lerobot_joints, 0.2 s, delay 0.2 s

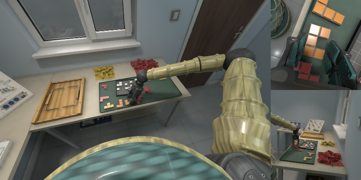R joints 96 47 64 118 -83 -50 -35, 614 -83 37, -6 37 -93, 99 16 0, 48. Torso joints 654. Camera 127 -16 701, 65 -13 -75, -20 -98 0
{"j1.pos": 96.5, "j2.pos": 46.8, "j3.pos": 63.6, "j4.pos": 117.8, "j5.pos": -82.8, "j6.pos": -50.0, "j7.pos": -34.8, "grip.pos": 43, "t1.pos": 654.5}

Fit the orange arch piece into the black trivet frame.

{"j1.pos": 98.5, "j2.pos": 47.1, "j3.pos": 64.5, "j4.pos": 118.8, "j5.pos": -84.5, "j6.pos": -50.0, "j7.pos": -24.5, "grip.pos": 34, "t1.pos": 653.7}
